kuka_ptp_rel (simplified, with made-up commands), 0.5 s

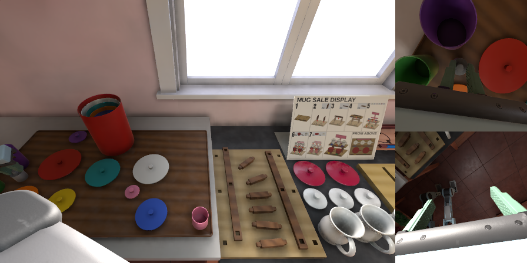R joints 20 118 33 136 123 -83 54, 328 -302 317, 0 0 -100, 1 -100 0, 110. L joints 139 118 -120 96 -110 60 30, 273 730 56, 23 24 -94, 71 -70 0, 22. Torso joints 357. Base. Head 24 43. Camera 207 34 556, 66 29 -69, 41 -91 0

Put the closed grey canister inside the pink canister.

R: PTP_REL {A1 -0.03, A2 0.06, A3 0.02, A4 -0.01, A5 0.02, A6 0.03, A7 0.01}
L: PTP_REL {A1 0.63, A2 6.78, A3 -2.23, A4 7.35, A5 -14.32, A6 -10.73, A7 7.81}
